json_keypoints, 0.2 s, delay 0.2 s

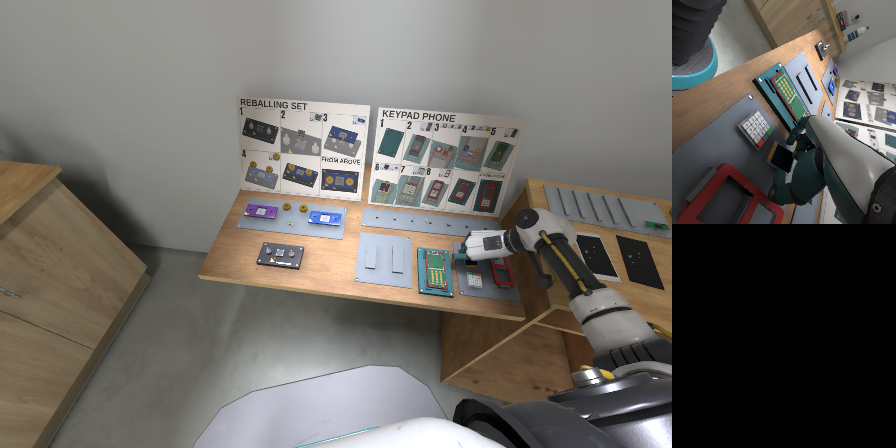R 406 -479 11, 30 -16 -94, 26 96 -8, 25, tips 17 19 106, 17 75 107, 6 43 74, -10 40 66, -21 39 60. Base. Camera 65 -21 701, 61 -12 -78, -20 -98 0
{"arm": {"points": [369.8, -459.7, 123.5, 399.7, -500.7, 12.4, 411.4, -457.6, 8.7], "thumb": [16.7, 19.3, 106.3], "index": [16.7, 74.8, 107.2], "middle": [6.3, 43.5, 74.4], "ring": [-10.0, 40.4, 66.2], "little": [-21.2, 39.3, 59.8]}, "base": [0.0, 0.0, 0.000]}

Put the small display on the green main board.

{"arm": {"points": [368.8, -459.6, 118.6, 398.6, -500.6, 7.6, 410.4, -457.6, 3.8], "thumb": [16.1, 19.4, 106.3], "index": [16.7, 74.9, 107.2], "middle": [6.3, 43.5, 74.5], "ring": [-10.0, 40.4, 66.0], "little": [-20.4, 39.3, 59.3]}}
